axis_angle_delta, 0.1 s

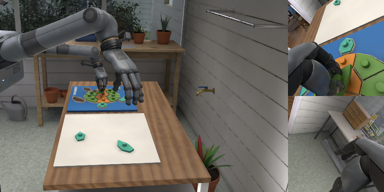R 739 -430 1230, 0 0 -100, 69 -72 0, 96, tips 17 -13 122, 29 106 123, 6 107 125, -18 107 121. L 424 560 885, 2 -1 -100, -64 77 -2, 11, tips 16 -32 123, 25 -59 125, 6 -60 124, -13 -42 57. Base. Camera 871 -1325 1560, -8 93 -35, 99 10 4

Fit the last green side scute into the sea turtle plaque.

right position: 0.0 0.0 0.0; index: 0.0 0.0 0.0; ring: 0.0 0.0 0.0
left position: -3.2 4.4 -0.3; rotation: -0.06 0.06 -1.00 8.5; gripper: 0.0; thumb: 0.4 -1.9 -0.6; index: -0.1 1.1 -0.4; middle: 0.0 0.7 -0.4; ring: 0.0 -0.1 -0.1
base: 0.0 0.0 0.0
